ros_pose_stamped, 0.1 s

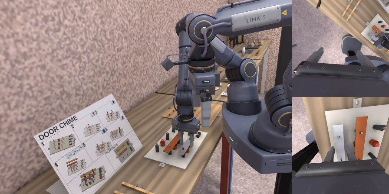R 353 -11 46, 0 0 -100, 87 -50 0, 37. L 350 303 358, 0 0 -100, 0 -100 0, 110. Base. Camera 464 883 651, 5 -92 -38, -100 -2 -9
right_pose: {position: {x: 0.3532, y: -0.0112, z: 0.0457}, orientation: {x: -0.866, y: -0.500, z: 0.002, w: 0.001}}
right_gripper: {position: 0.0375}
left_pose: {position: {x: 0.3499, y: 0.3035, z: 0.3584}, orientation: {x: 1.000, y: 0.000, z: -0.001, w: 0.000}}
left_gripper: {position: 0.1100}
base: {forward: 0.0000, left: 0.0000, turn_left: 0.000}

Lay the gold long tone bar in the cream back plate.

right_pose: {position: {x: 0.3533, y: -0.0108, z: 0.0582}, orientation: {x: -0.866, y: -0.500, z: 0.001, w: 0.001}}
left_pose: {position: {x: 0.3496, y: 0.3036, z: 0.3585}, orientation: {x: 1.000, y: 0.000, z: -0.001, w: 0.000}}
